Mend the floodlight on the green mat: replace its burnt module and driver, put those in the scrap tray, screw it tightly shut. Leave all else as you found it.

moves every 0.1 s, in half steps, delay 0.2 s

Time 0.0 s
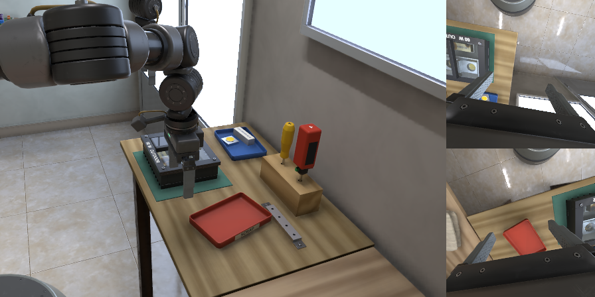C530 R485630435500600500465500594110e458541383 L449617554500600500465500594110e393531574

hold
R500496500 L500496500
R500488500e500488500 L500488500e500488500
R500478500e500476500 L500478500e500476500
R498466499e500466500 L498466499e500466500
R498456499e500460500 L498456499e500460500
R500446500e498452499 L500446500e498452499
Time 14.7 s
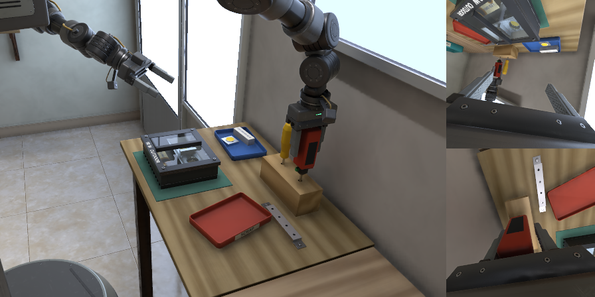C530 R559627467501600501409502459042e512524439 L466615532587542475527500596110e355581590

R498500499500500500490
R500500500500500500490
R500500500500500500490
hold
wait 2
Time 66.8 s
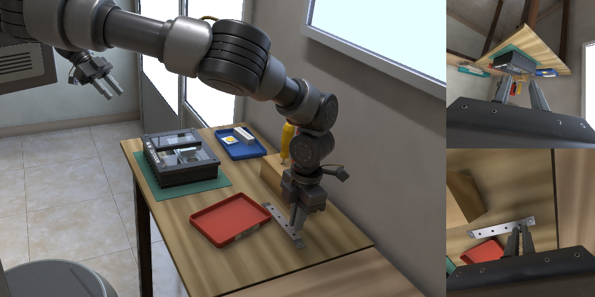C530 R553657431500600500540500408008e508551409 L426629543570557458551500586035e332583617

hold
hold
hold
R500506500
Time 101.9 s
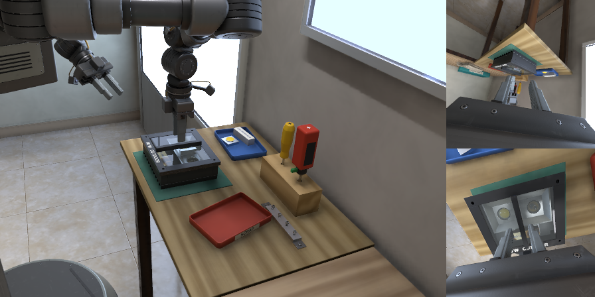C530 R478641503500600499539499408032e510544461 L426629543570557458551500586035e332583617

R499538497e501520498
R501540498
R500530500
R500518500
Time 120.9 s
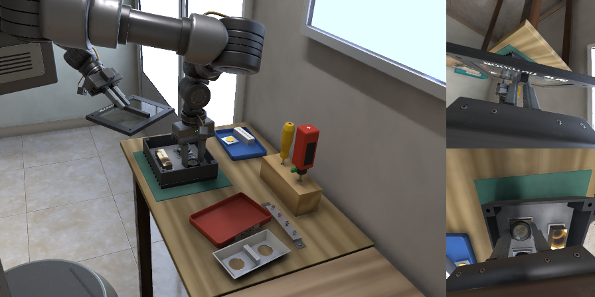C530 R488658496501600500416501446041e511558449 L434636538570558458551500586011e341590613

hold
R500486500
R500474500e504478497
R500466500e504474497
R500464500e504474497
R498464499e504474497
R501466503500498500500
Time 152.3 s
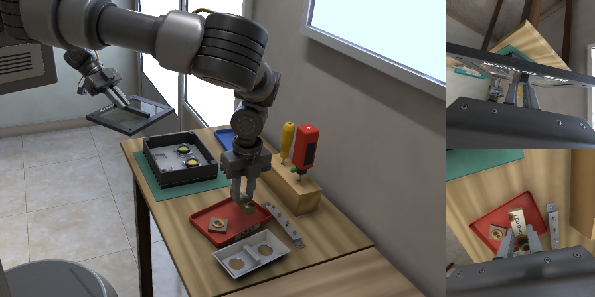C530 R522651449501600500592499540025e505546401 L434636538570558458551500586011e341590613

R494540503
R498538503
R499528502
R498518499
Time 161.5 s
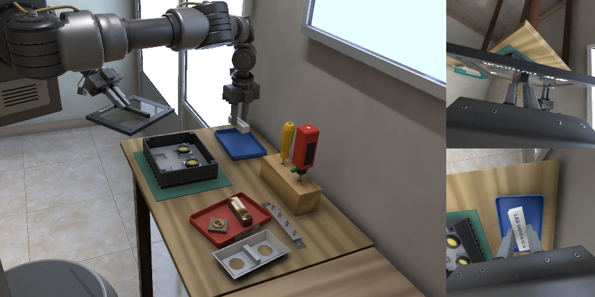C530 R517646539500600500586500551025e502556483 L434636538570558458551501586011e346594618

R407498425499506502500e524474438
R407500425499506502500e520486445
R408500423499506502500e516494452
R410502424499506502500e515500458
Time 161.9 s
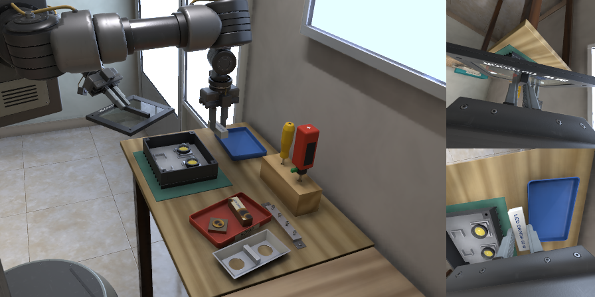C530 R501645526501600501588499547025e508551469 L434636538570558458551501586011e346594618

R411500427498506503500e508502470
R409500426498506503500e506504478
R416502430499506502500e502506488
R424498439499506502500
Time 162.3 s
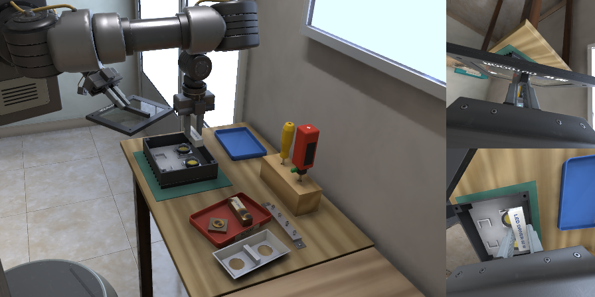C530 R483645511500600501590500544025e510552462 L434636538570558458551500586011e347594618

R441502450
R460500466497502501500
R479500481
R491500492500502500500
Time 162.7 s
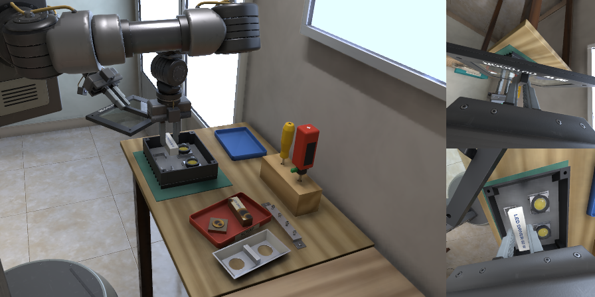C530 R469645499499600500591500541025e510552462 L434636538570558458551500586011e346594618

hold
hold
hold
R499512502507500504500
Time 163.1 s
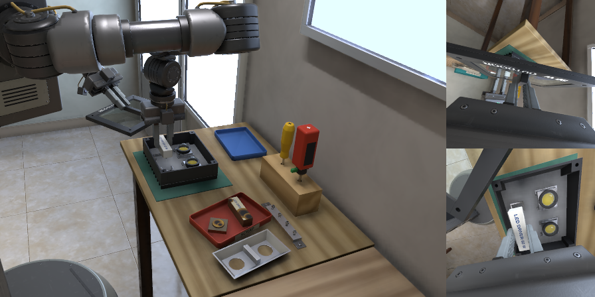C530 R467645498499600500592500540025e510553462 L434636538570558458551500586011e346594618

R497524501513500505500
R498538499513502505500
R499540497510502503500
R499528497
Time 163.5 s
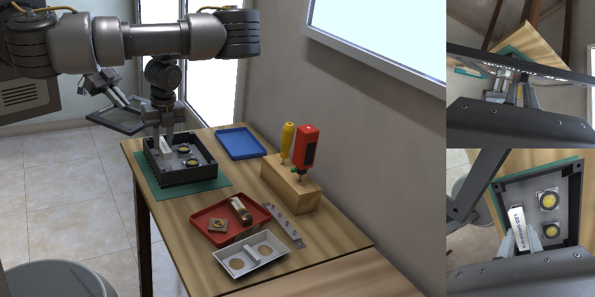C530 R467650499497600507592500540025e511558457 L434636538570558458551500586011e346594618

hold
hold
hold
hold
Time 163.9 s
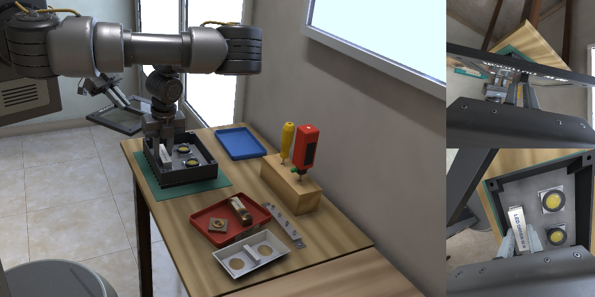C530 R467653498496600509592500539025e512562455 L434636538570558458551500586011e346594618

hold
hold
hold
hold
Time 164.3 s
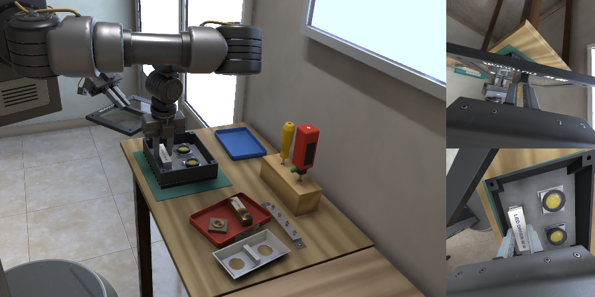C530 R467653498496600509592500539025e512561455 L434636538570558458551501586011e346594618

R501502503500498500500
R503504504
R501508503
R500510500
R500508496
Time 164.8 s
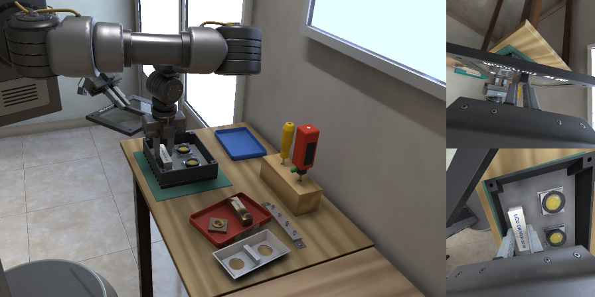C530 R467655499496600509592500540025e511562455 L434636538570558458551501586011e346594618

R501504494
hold
R501500498
R500502500497500498500
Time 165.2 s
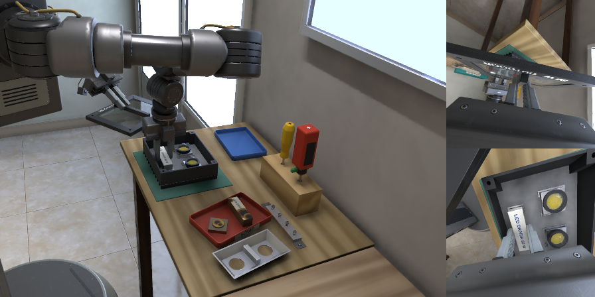C530 R468656498496600509592500540025e512563454 L434636538570558458551500586011e346594618

R500506500490500497500
R499506502487498495500
R499506502488500493500
R499504502493500496500
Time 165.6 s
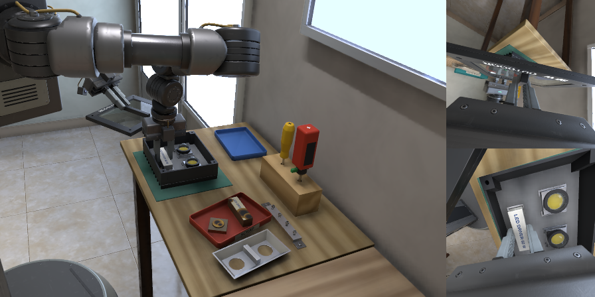C530 R468657498498600503592501540025e511563460 L434636538570558458551500586011e346594618

hold
hold
hold
hold
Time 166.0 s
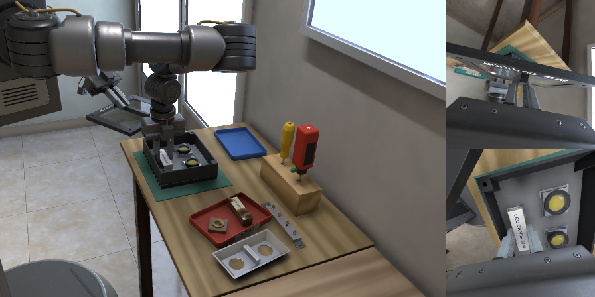C530 R468657499500600500592500540025e510563463 L434636538570558458551500586011e346594618

R498500499500500500511
hold
hold
hold
hold
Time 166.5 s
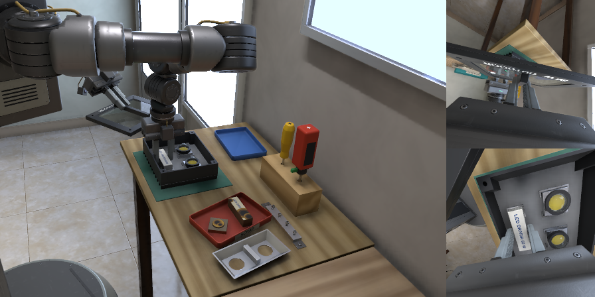C530 R467657498500600500592500540036e510563463 L434636538570558458551500586011e346594618

hold
R500484500
R500468500e501468503
R500458500
R501458498500502500500
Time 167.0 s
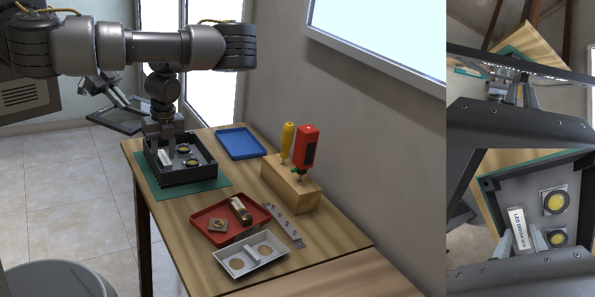C530 R468654498500600500592500540036e510560463 L434636538570558458551500586011e346594618

R507468488500512500500
R515480477500522500500
R523490467500532500500
R526498462500538500486
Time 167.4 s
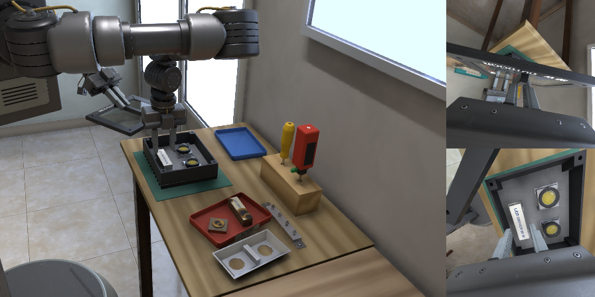C530 R470647496500600500595500530036e511555459 L434636538570558458551501586011e346594618

R527502460500540500500
R527504460500540500500
R527504460500540500500
R527504460499538502500
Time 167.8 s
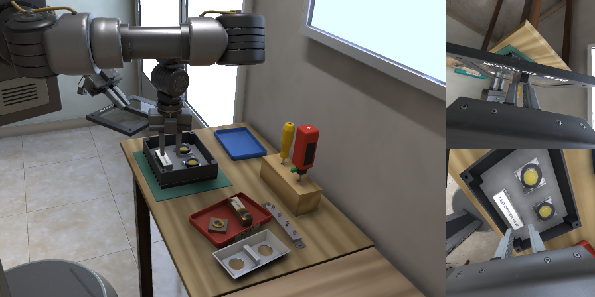C530 R475648488500600501600500503022e512555448 L434636538570558458551500586011e346594618

R527504460500538500500
R527504460498540499500e500498447
R527504460498540499500e499498444
R527504460500540500500e496496442
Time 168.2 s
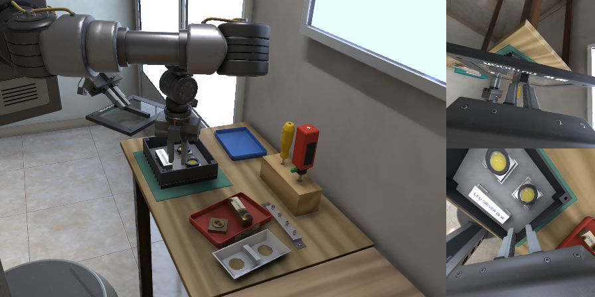C530 R480649480500600500598500479022e513556436 L434636538570558458551500586011e346594618

R527502460500540500500e494500441
R527504460500540500500
R527504460500540500500
R527504460500540500500
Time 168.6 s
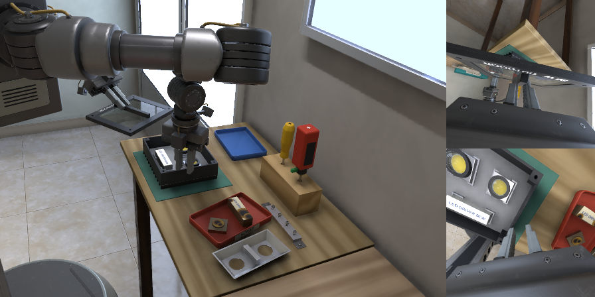C530 R486650471499600500586501449022e512556423 L434636538570558458551501586011e346594618

R527502460498538499500
R527502460498538499500
R526504462500540500500
R527504460500540500500
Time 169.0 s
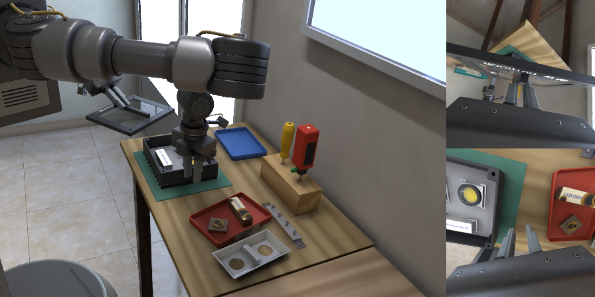C530 R491650464500600500571500430022e509557412 L434636538570558458551500586011e347594618

R527504460500540500500
R527502465500536500500
R517502478500524500500
hold
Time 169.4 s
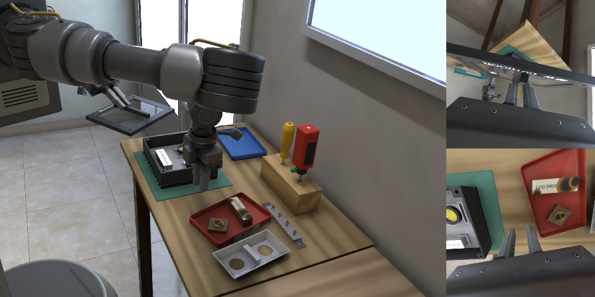C530 R497651456499600500547501412022e506559401 L434636538570558458551500586011e347594618

hold
hold
R498500499
hold
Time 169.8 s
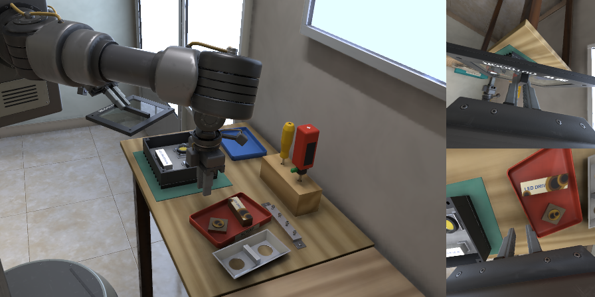C530 R498651455499600500545501411022e505559400 L434636538570558458551501586011e347594618

hold
R498500499
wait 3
R510500483500516500500
R520502468500532500500
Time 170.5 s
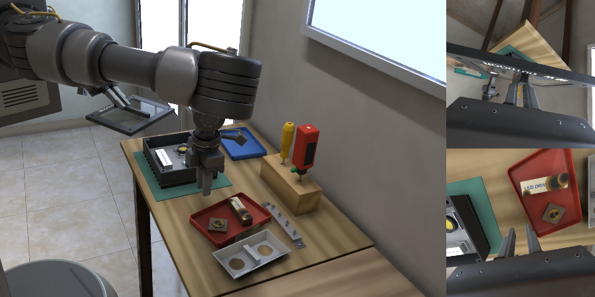C530 R498651455499600500545501411022e505559400 L434636538570558458551500586011e347594618

R527504460500540500500
R527504460500540500500
R527504460498540499500
R527502460498540499500
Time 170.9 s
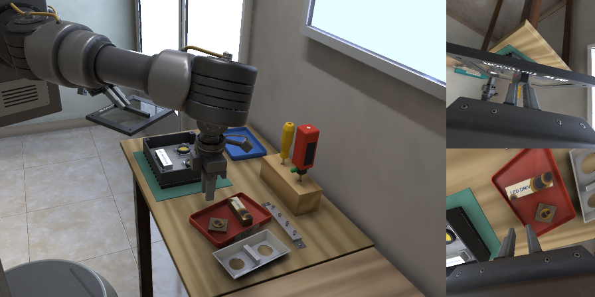C530 R502652448499600500522501402022e501560392 L434636538570558458551500586011e347594618

R527502460500540500500
R527504460501540498500
R527504460501540498500
R527504460498540499500
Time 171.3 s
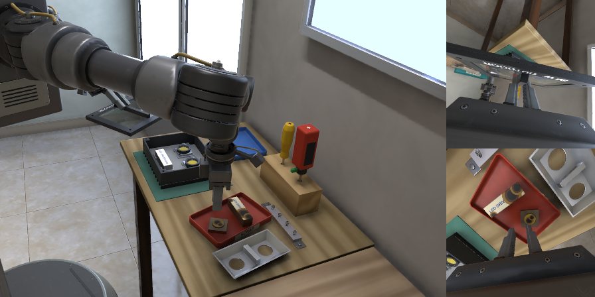C530 R507653441499600500497500400022e497561385 L434636538570558458551501586011e347594618

R527504460498540499500
R526504462500538500500
R526502462500538500500
R529502461500540500500
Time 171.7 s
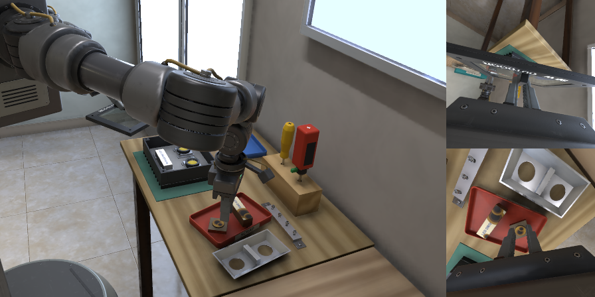C530 R513654433500600500469500405022e493562380 L434636538570558458551501586011e347594618

R529504461500540500500
R527504460500540500500
R526504462500540500500
R527502460498540499500
